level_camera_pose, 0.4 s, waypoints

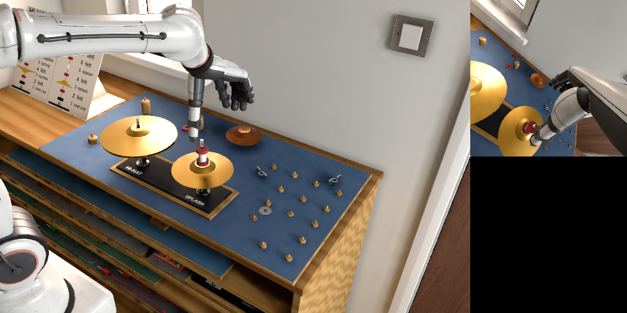R -44 533 917, 2 100 2, 48 -3 88, 136, tips 21 -16 175, 30 148 177, 6 149 178, -18 150 173, -39 147 146. Base. Camera 752, 1 58 82, 100 -2 0
R489633479502600502548497588136t500500500i500500500m500500500r500500500l500500500 B500500500

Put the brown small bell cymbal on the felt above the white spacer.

R496639498502600502548497588129t500508502i500493501m500494500r500493500l500496503 B500501500
